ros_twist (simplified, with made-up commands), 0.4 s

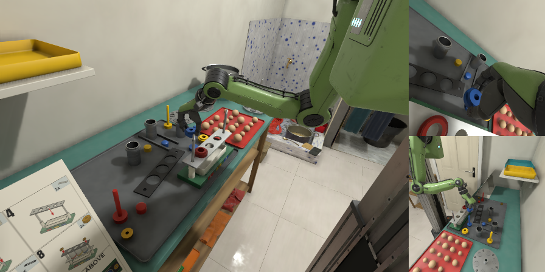R 420 -319 136, -10 -8 -99, 90 -43 -6, 40, tips 15 18 124, 24 73 126, 6 72 125, -10 43 56. Base. Camera 248 320 545, 16 -82 -55, -97 -23 7

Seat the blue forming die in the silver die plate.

twist: {linear: {x: -0.175, y: -0.099, z: 0.044}, angular: {x: -0.07, y: -0.08, z: -0.46}}
gripper: {position: 0.025}
thumb: {thumb_x: 0.000, thumb_y: 0.000, thumb_z: 0.000}
index: {index_x: 0.000, index_y: 0.000, index_z: 0.000}
middle: {middle_x: 0.000, middle_y: 0.000, middle_z: 0.000}
ring: {ring_x: 0.000, ring_y: 0.000, ring_z: 0.000}
cmd_vel: {linear: {x: 0.000, y: 0.000}, angular: {z: 0.000}}
